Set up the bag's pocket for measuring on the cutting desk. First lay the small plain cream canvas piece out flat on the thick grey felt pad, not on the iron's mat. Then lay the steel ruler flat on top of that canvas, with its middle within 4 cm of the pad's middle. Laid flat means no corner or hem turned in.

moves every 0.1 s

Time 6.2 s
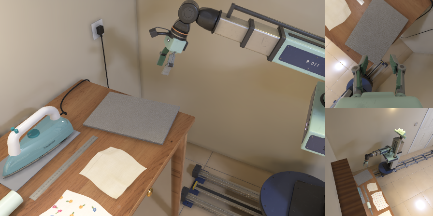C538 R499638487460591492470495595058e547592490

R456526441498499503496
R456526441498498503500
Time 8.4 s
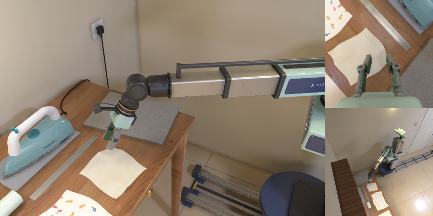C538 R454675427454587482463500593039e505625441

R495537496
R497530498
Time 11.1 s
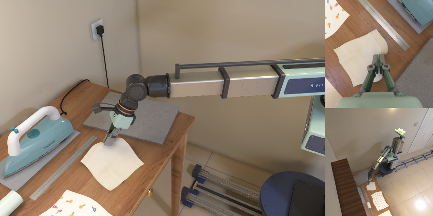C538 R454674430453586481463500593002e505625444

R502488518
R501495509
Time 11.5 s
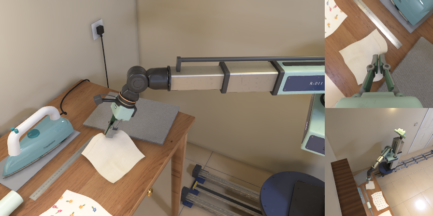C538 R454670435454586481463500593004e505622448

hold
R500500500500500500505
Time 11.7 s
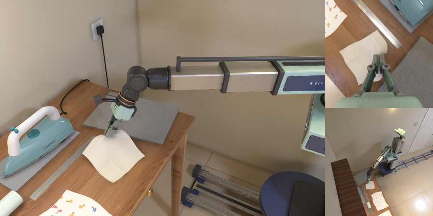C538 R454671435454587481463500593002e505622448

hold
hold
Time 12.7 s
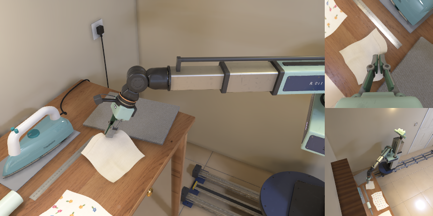C538 R454670435454587481463500593002e505622448

R500500500500500500505
hold
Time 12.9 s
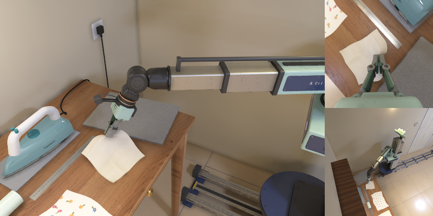C538 R454670435454587481463500593002e505622448

hold
R500500500501500500497
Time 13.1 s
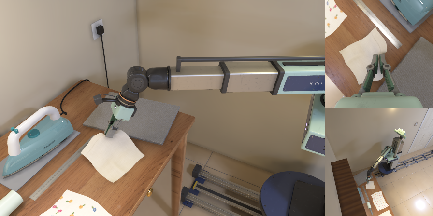C538 R454670435454587481463500593005e505622448

hold
hold
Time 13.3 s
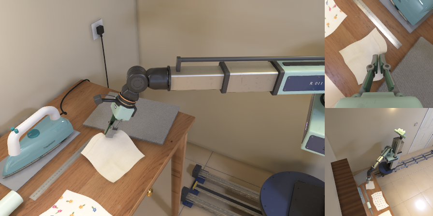C538 R454670435454587482463500593005e505622448

R500500500500500500508
hold
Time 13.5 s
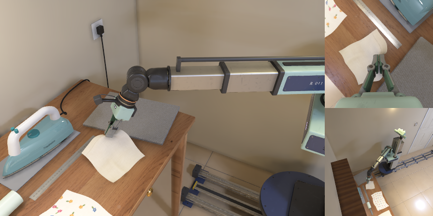C538 R454670435454587482463500593002e505622448

hold
R501500510500498500500
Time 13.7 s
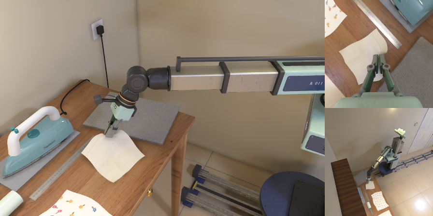C538 R454670435454587482463500593003e505622448

R503500525500494500500
R506500541500490500500
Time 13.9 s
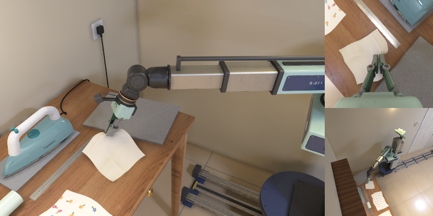C538 R454671438454587481460500592003e505622451

R507500550500487500500
R508500555500486500500
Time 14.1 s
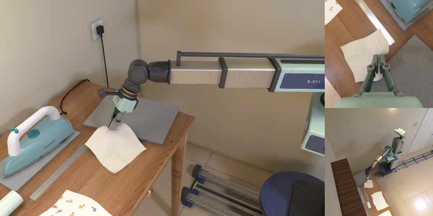C538 R456671446456587477454500589003e506622460

R508500557500486500500
R508500558500486500500
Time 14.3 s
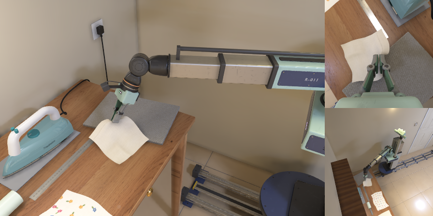C538 R457670456458587473446500584003e506622471

R508500557500485500500
R508501557500485500500
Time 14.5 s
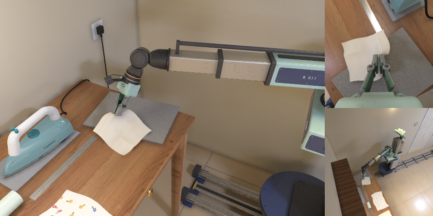C538 R458670466460587470439500579003e506622481

R508504556500485500500
R507512552500488499500
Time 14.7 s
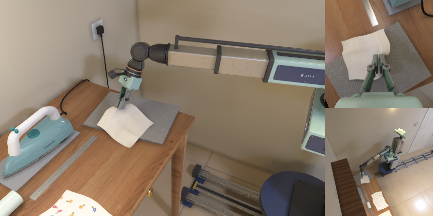C538 R460671476463586466432500573003e506623492

R506521548
R505526539
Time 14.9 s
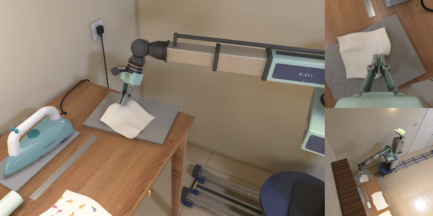C538 R461674485466587464428500569003e505625501

R505526532
R504522523
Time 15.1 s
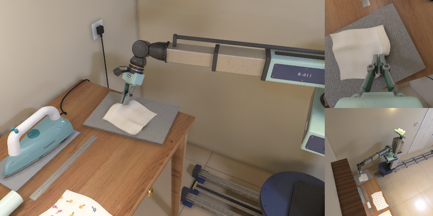C538 R462679491466587464427500569003e505629506

R502517517
R501510511
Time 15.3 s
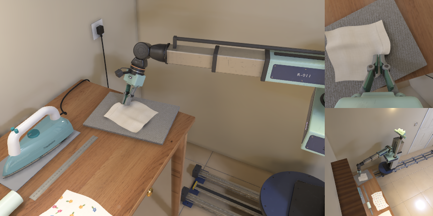C538 R462682495466587464427500569003e506632509

R500505506500500500540
R500503502500500500540
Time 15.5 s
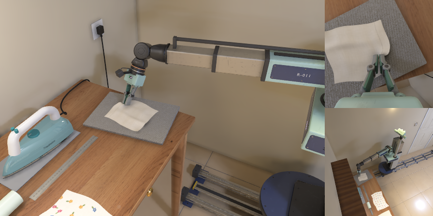C538 R462683496466586463427500569003e506633510

R500502501500500500540
R500503500501500500531
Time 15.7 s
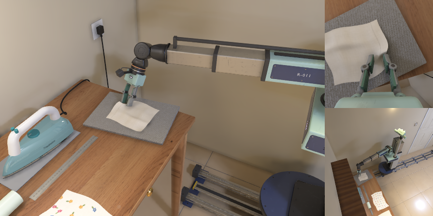C538 R463683496465586463427500569039e506633510

hold
hold
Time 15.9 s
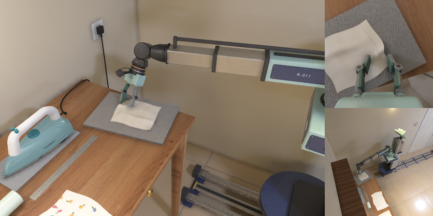C538 R463683496465587464427500569045e506633510

hold
hold
R499489499502497500500
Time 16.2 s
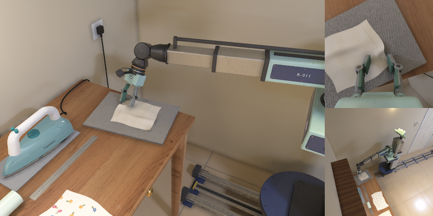C538 R463683496465587464427500569045e506633510

R498476497504494501500
R494465490507490501500
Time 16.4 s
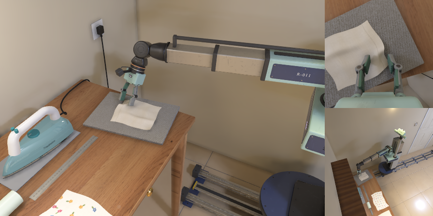C538 R462680496466587464425498567046e506630510

R489465481510486502509
R483475470516478502500
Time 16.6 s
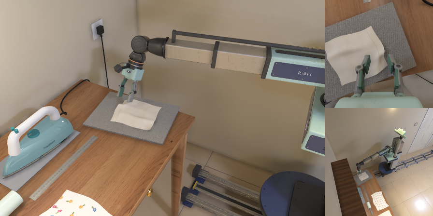C538 R461673493468589467421494561048e503624506

R478487462521471503514
R473495454525466504500
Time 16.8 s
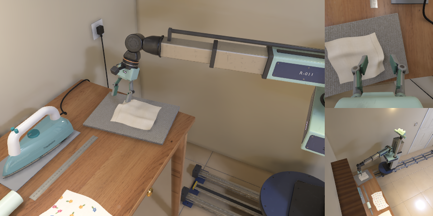C538 R457670487471592473412486546062e498619498

R469499448526464504507
R467500445526464504500
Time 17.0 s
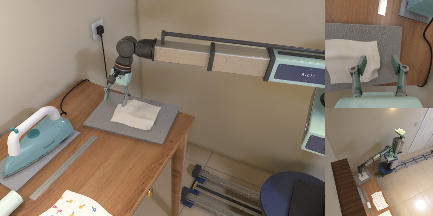C538 R452670478474595481405478522069e492617486

R466500443526464504507
R466500443525464504500
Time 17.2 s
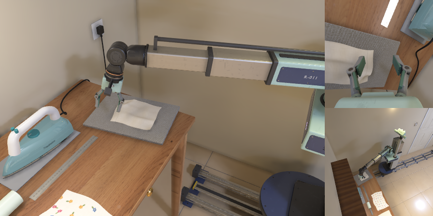C538 R446670468475596491403475497077e485617472

R466500443525464504507
R467501446525464504500
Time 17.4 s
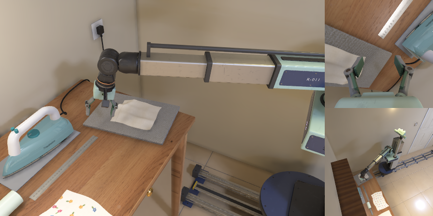C538 R440670458474596500407475472084e480617459

R468502448525465504504
R471504452524467505500
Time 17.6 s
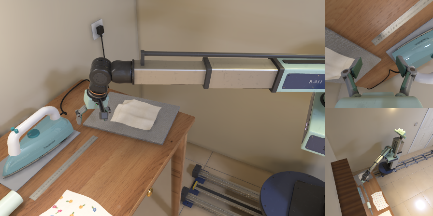C538 R434670449470595509417479449088e476618446

R472508453522469504500
R472515452519473504500
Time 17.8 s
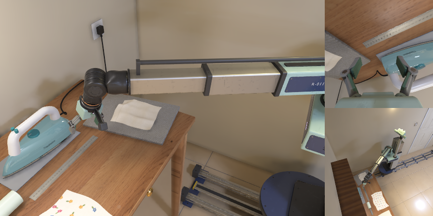C538 R429671441465592516429485431088e474620435

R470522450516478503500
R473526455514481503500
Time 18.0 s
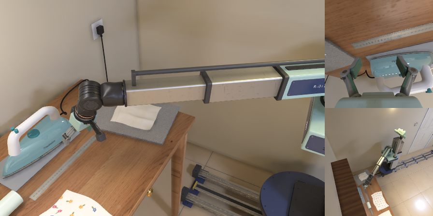C538 R424675432461590520440492420088e471624425

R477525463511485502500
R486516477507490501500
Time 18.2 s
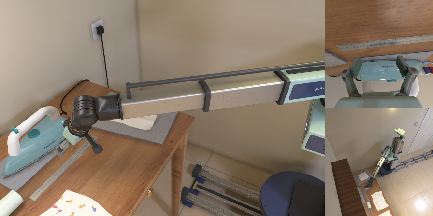C538 R420679425457588523449498414088e468629417

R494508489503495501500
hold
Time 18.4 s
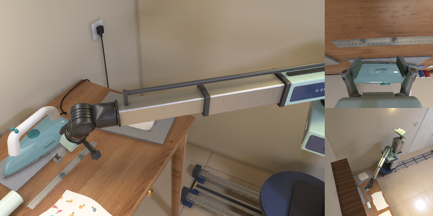C538 R418681422456587524453500412088e467632415

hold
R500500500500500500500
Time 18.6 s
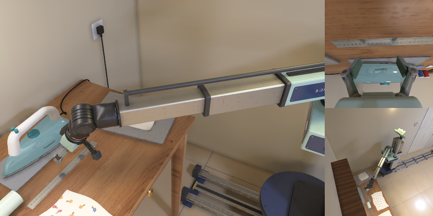C538 R418681422456587523453500412088e468632415

R500501498
R501505490500498500500
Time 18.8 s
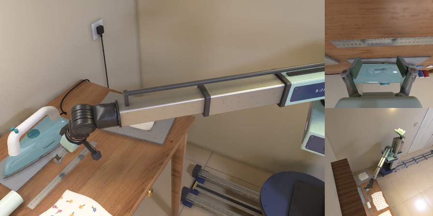C538 R418682422456587523453500412088e468632414

R502510480499497500500
R503514478499496501500
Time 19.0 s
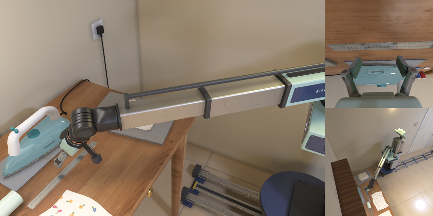C538 R419683418455587522455499411088e468633412

R502516482
R502517489
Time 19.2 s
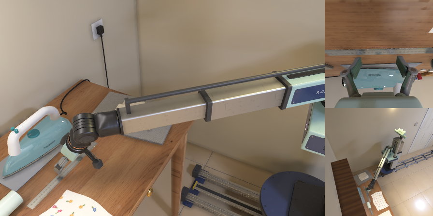C538 R419686415454586521457499410088e469636410

R501515495
R503510499
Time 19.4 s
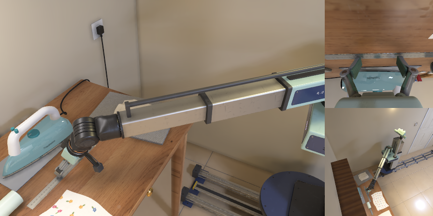C538 R419688414454586521457499410088e469638409

R508506502499502500500
R516505505499506499500
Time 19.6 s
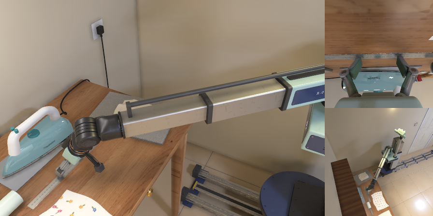C538 R420688414454586522456499410089e470638409

R524505508499509499500
R533505511499513499500
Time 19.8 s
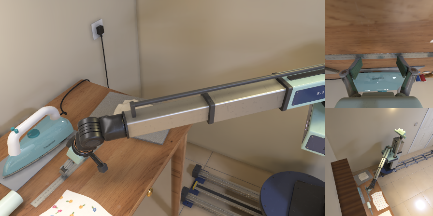C538 R425688416456586524451499413089e473638409

R542505514500516500500
R549505514500518500500
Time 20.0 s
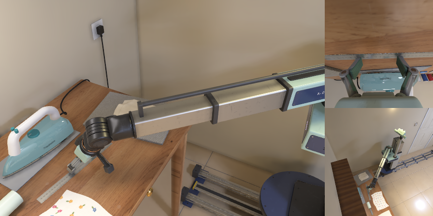C538 R432688418458586528443498418088e478638409

R552505513500519499500
R553505509500520499500
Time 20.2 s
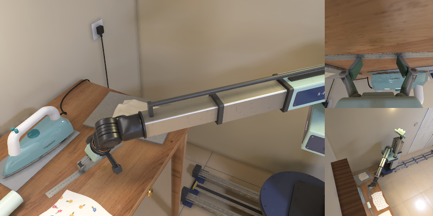C538 R441688420461586532434498425088e485638409

R554505505500520499500
R555505500500521499500
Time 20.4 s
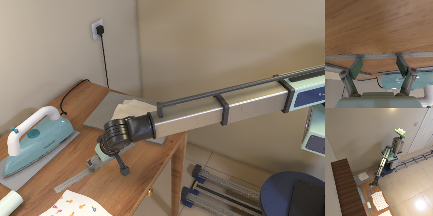C538 R450688421465586536426498433088e492638408

R555505496500521499500
R554504493500521499500
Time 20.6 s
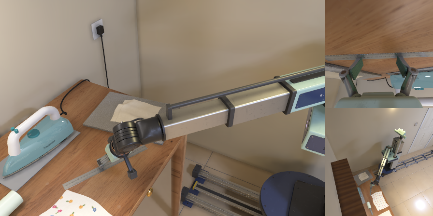C538 R460688420470586540418498443088e499638406

R554504490500521499500
R554504489500521499500
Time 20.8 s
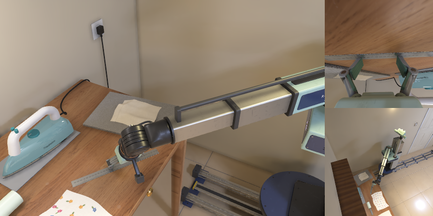C538 R469688418475586543412498453088e505638403

R552504488500520499500
R548504488500518499500
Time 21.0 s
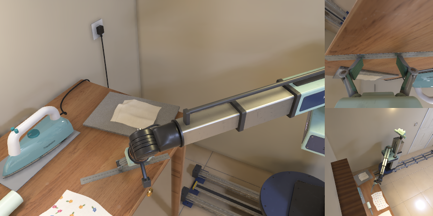C538 R478688416480586546407498463088e511638400

R541504490500516499500
R532504492500512499500
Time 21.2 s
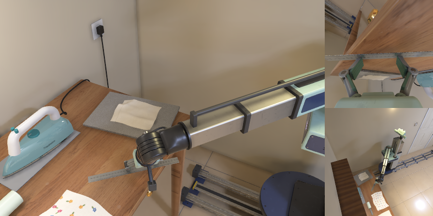C538 R485688414484586548404497472088e516638397

R523504495500509499500
R513504497
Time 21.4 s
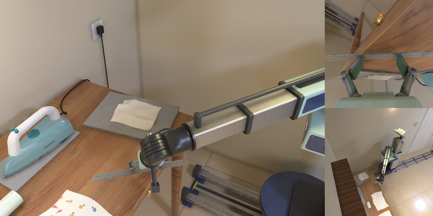C538 R488688413486586548403497476088e518638396

hold
hold
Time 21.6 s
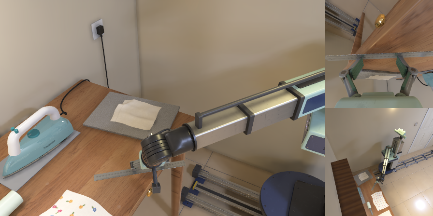C538 R489689413486586549403498477088e519638396

hold
R502496500500497498500
R502488500500493498497
